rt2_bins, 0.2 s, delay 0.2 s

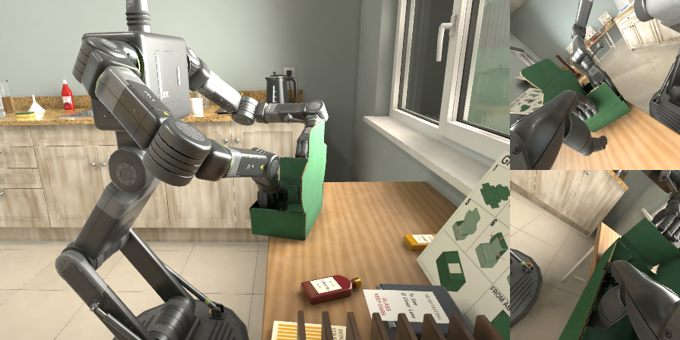R 346 -8 777, 0 1 -100, 8 100 1, 63, tips 16 8 124, 20 86 125, 4 85 124, -12 86 122, -27 89 109. L 430 197 876, -4 -28 -96, 13 95 -28, 45, tips 15 -16 124, 21 -77 126, 4 -76 125, -13 -78 121, -28 -79 109. Base. Camera 525 -955 1216, -21 93 -29, 98 21 -3

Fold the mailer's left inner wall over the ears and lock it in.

0 128 128 128 128 128 128 92 128 128 128 128 128 128 128 128 128 128 128 128 128 128 128 127 110 126 126 128 123 134 128 128 128 128 128 128 128 128 128 128 128 128 128 128 128 128 128 128
